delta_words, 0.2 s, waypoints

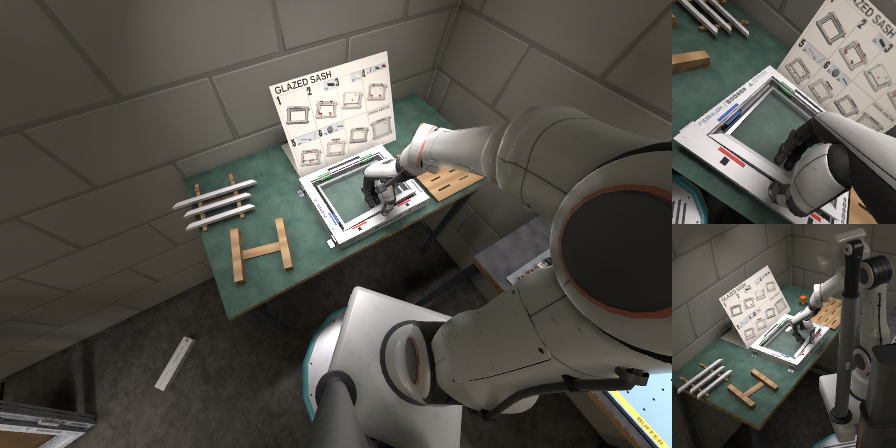R 137 641 420, 12 97 -21, -51 24 83, 30, tips 21 41 177, 33 92 178, 9 92 178, -14 57 94, -30 56 85. Base. Camera 698, 0 87 48, 100 0 0

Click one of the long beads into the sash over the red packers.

R near 1 tipaway 0 close 15t500510500i500494500m500490500r500500500l500500500 B500500500
